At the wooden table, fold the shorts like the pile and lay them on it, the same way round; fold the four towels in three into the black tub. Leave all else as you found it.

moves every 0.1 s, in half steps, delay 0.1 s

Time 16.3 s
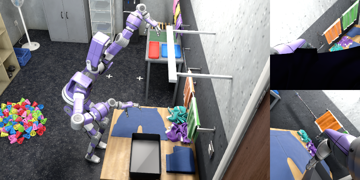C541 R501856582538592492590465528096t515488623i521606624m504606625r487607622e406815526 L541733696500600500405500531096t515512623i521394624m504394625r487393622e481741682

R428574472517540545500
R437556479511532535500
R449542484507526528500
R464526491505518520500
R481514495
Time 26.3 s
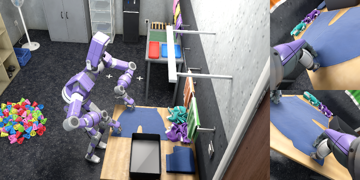C541 R470898576500600500600500492022t515528624i521565625m504566625r488566622e396822528 L497898642500600500406500534024t515474624i521435626m504435625r488434622e497838722

R504502500t500504500m500496500r500495500 L504504500t500496500i500506500m500504500r500505500
R504502500t500504500i500495500m500496500r500495500 L504504500t500495500m500505500r500505500
R504502500t500504500m500496500r500495500 L504504500t500495500i500505500r500505500
R503502498t500504500i500495500m500496500r500495500 L504504500t500495500i500506500m500505500r500505500
R503504498t500504500i500495500m500496500r500494500 L504504500t500495500i500506500m500505500r500505500
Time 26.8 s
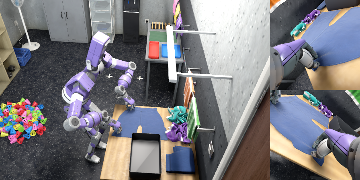C541 R471898577500600500600500492011t515533624i521559626m504560625r488558622e397822528 L498898641500600500406500534013t515469625i521443626m504441625r488442622e497837721

R504504500t499505500i500494500m500496500r500494500 L504504500t500494500i500506500m500505500r500506500
R504504500t499505500i500494500m500496501r500494500 L504506500t500494500i500507499m500505500r500506500
Rt500505500i500493499m500496500r500494500 Lt500492499i500507498m500506499r500506500
Rt500506500i500493498m500495500 Lt500497499m500506499r500505499
Rt500502499i500493498m500494499 Lm500506500
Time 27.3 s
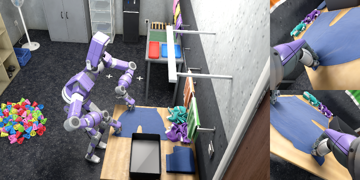C541 R472898576500600500600500492002t515536625i521553626m504555626r487549622e398822528 L499898641500600500406500534003t515467626i521450626m504447626r487451622e497837721

Rt500502499i500497499m500495500 Lm500506500
Rm500494499 Lt500488497i499504499m500502499r500501500
Rt501511497i499495498m500498499 Lt502474491i498511495m501505496
Rt503526491i498488495m500495497 Lt504462483i498519491m501508494
Rt505538482i497481490m501492494 Lt505459480i498521489m501510494
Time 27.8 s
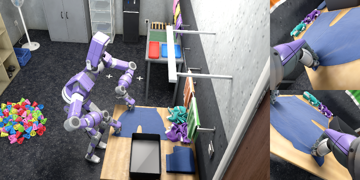C541 R472898577500600500600500492000t515535625i521550625m504550626r488547622e398823528 L499898641500600500406500534001t515467625i520451625m504450625r487453622e497837721

Rt505541479i497478489m501490494
hold
Lm501511494
hold
R503502498 L503504501
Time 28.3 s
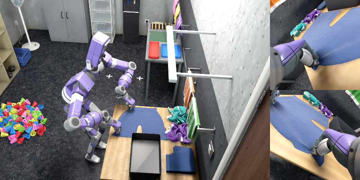C541 R472898577500600500600500492000t515538625i522551626m503551625r488547622e398822528 L499898641500600500406500534000t516465625i521450626m507449625r487453622e497837721

R510494497 L505498501e506492499
R521482497 L512492500500498500500m497510495
R530470496 L516482500500496500500
R536460498 L521476500500496500500
R542456496 L522472499500496500500m498511494
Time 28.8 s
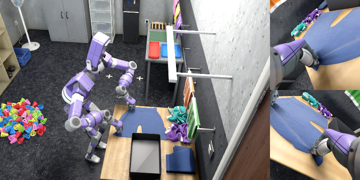C541 R476894576500600500600500492000t515538625i522551626m503551625r488547622e401822527 L501895641500600500406500533000t516465625i521450626m506449625r487453622e499835721

R544454495e529488497 L522472499500496500500
R545454494 L525472499500496500500
R545456497 L525474499500496500500t505461480
R545458497 L525474499500496500500i497523488
R546456496 L525474499500496500500
